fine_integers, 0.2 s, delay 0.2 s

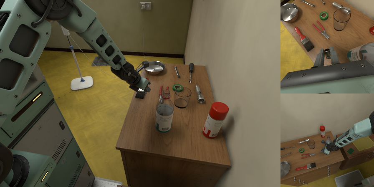R 504 429 182, 36 49 -79, 84 -53 5, 20. Camera 607 -199 679, -16 75 -64, 98 19 -3
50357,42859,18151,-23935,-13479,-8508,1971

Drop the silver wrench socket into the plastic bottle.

52499,40891,23056,-21983,-11689,-11864,1358
